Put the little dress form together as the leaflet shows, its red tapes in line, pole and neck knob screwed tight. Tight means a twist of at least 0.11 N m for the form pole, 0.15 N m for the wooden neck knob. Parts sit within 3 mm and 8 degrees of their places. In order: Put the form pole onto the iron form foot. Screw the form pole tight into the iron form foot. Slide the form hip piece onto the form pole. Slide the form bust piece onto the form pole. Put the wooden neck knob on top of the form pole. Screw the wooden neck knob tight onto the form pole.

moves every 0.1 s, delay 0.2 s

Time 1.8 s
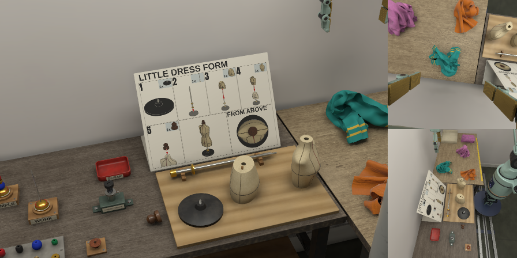C536 R607668605500600500403500476176e612523504

hold
B500500504
B500500513
B500500526
B500500539
B500500550
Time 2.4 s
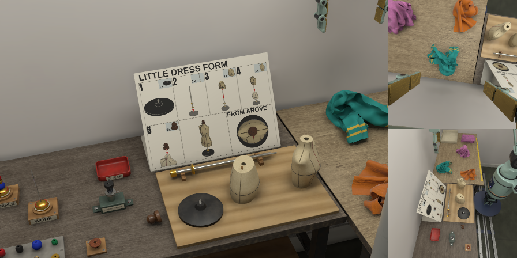C536 R600668605500600500404500472176e608523504

B500500559
B500500566
B500500572
B500500575
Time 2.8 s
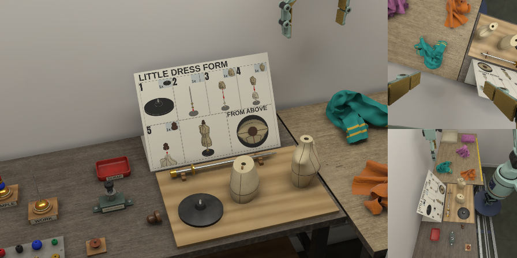C536 R566668599500600500410500456176e592523501

B500500575
B500500573
B500500569
B500500563
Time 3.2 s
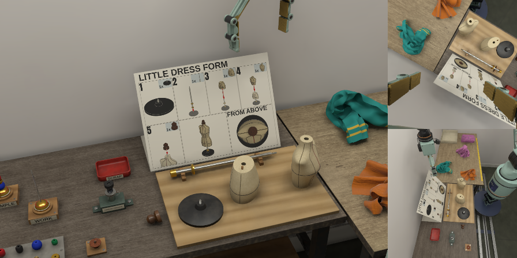C536 R525668582501600500423501437176e571523492

B500500554
B500500543
B500500531
B500500519
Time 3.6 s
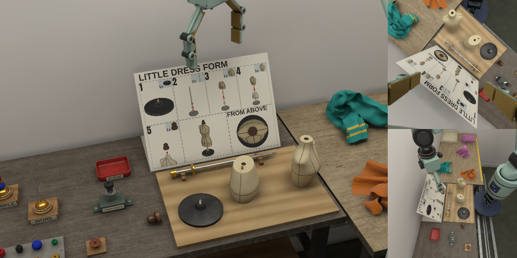C536 R497668564501600501434501425176e558523483

hold
hold
R502508498499502500460 B500500500
R503517495497507500460
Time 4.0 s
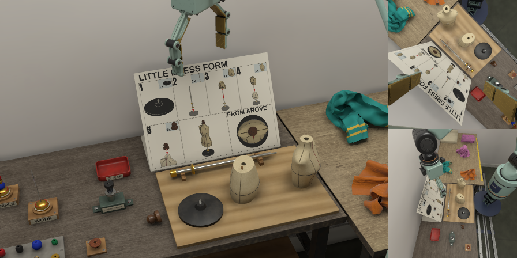C536 R492668560501600500437501422176e556523481

R504526492493517502460
R506530491488527504460
R507531491485532505460
R506530492484534505460
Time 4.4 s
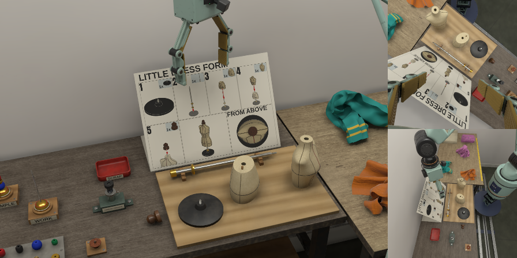C536 R494678557498600491420493440137e555527488

R506528491484534505460
R505528492484534505460
R505528492484534505460
R506528492484535505460
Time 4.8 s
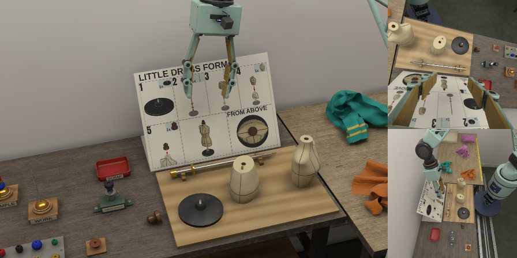C536 R496691553482595473403479491081e558533500

R506528491484535505472
R506528492484534505500
R506528492485534505500
R506528492485535504500
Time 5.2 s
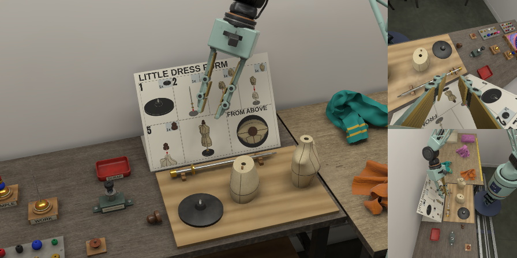C536 R498703549461585466413478545038e564539511

R506528492485535504500
R506529493485534504500
R507531491486532504500
R507533490488527504500
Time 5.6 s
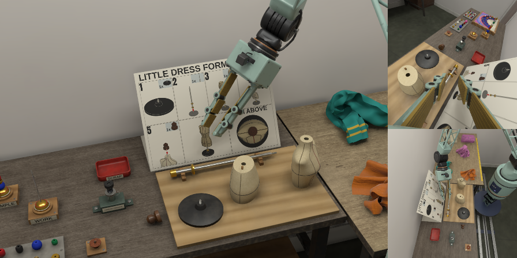C536 R501716546440575473450490586038e570545521

R506529492493517502500
R505521494497506500500
R503511496
R501504500500500499500
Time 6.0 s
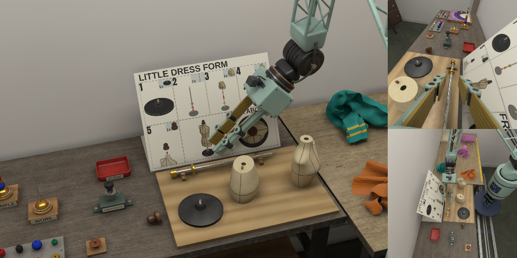C536 R503728543431570482475500597038e571554530

hold
hold
R500510500
R499520500500499500500
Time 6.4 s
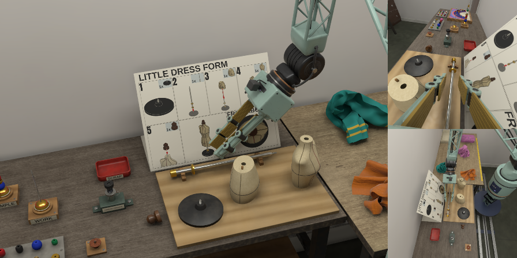C536 R503729543431571482475500597038e571554530

R499528501
R500528500
R500521500
R500512500
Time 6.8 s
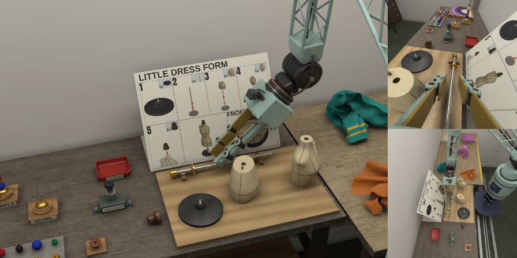C536 R503741543431570481474501597038e568564537

hold
hold
R500500500
R500500500500500499462
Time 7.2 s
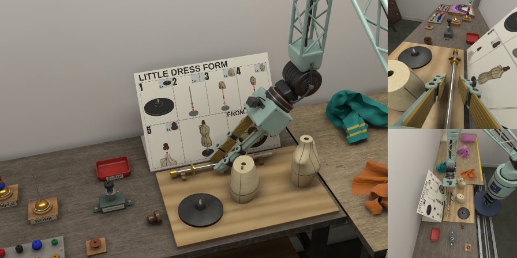C536 R503742543431570482474500597038e568566539

hold
hold
hold
hold
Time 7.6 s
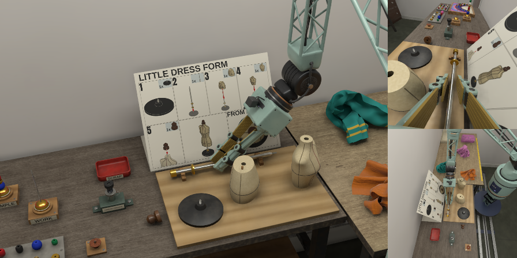C536 R503742543432571482474500597011e567566539

hold
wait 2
R500491500
R499480500502499501500
R498470496508492506500
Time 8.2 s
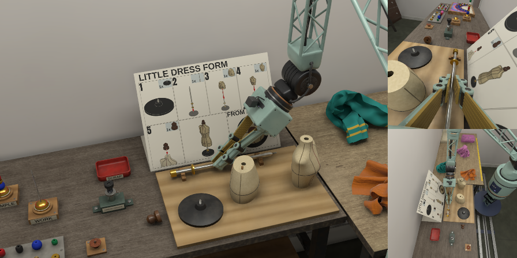C536 R503741543432571482475500597011e568565538

R497467491514483511500
R496472488518477515500
R496480487521474517500
R495486488522473518500
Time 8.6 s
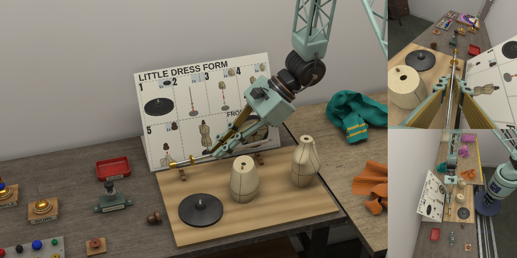C536 R502728539427566480456477587011e571557533

R495486487522473518500
R495486486522473518500
R495486486522473518500
R495486486523473518500
